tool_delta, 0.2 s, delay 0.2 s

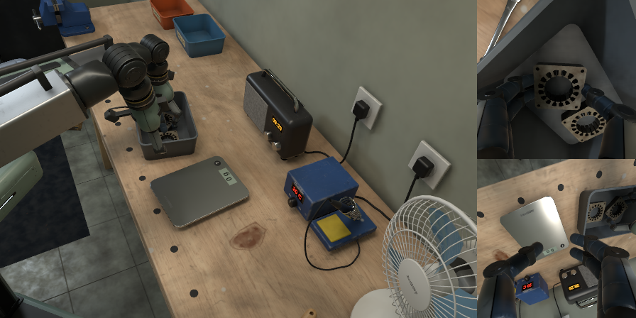R -133 638 675, 15 95 26, -26 -22 94, 38, tips 0 -28 145, 12 27 146, -12 27 146. L -175 808 940, 1 100 3, 91 0 -41, 62, tips 0 43 145, 12 -36 146, -12 -36 146. Camera 830, 5 71 70, 100 -7 0

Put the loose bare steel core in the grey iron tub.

R498530529499500498494t500502500i500498501m500498501 L501499466500500501514t500507500i500491500m500491500
